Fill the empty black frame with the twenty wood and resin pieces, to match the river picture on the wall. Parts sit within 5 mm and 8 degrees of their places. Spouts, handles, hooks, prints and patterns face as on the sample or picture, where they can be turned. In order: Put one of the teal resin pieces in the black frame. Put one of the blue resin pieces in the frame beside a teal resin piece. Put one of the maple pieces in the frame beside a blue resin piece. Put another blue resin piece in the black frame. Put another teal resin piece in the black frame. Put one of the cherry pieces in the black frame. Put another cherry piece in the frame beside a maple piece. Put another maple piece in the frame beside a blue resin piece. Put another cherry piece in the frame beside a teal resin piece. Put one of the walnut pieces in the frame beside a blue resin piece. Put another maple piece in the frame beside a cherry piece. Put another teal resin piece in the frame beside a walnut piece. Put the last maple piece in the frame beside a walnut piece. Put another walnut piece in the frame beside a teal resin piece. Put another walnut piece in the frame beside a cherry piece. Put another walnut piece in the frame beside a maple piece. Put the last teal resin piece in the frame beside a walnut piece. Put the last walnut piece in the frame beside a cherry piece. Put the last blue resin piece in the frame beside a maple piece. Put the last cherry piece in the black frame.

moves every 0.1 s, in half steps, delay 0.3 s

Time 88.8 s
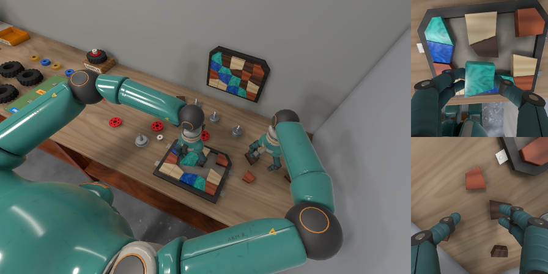C555 R574664333502600499443502582063t500460646i512539647m488540647e556594262 L501666335499600500585501448042t500530645i512471646m488470647e430599351

R589504475499518498500
R569516480499516498500
R548526486501514497500
R526528494501508497500
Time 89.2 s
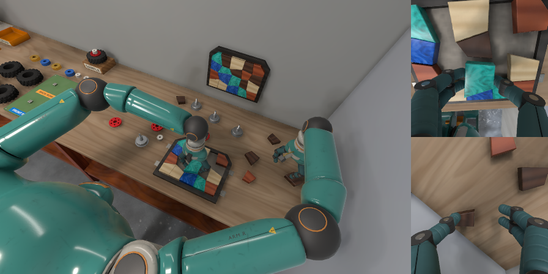C555 R595664327503600499456503590063t500460646i512539647m488540647e556598265 L502672333500600500586500448042t500530645i512471646m488470647e431602350

R508524499
R501514502
hold
R500500500
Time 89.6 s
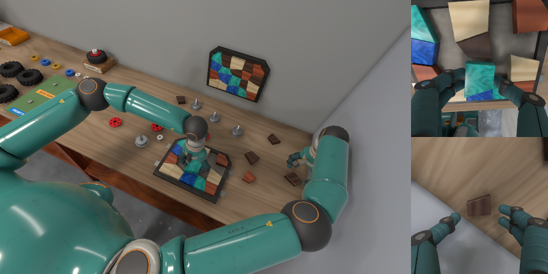C555 R604670325504600498464503593063t500460646i512539647m488540647e557602267 L502672333500600500586500448042t500530645i512471646m488470647e431602351

hold
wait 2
R499510498498502501500 L502508504500498500500
R498522494 L502518506
R498532496t500504499i500497499m500497499 L502524504
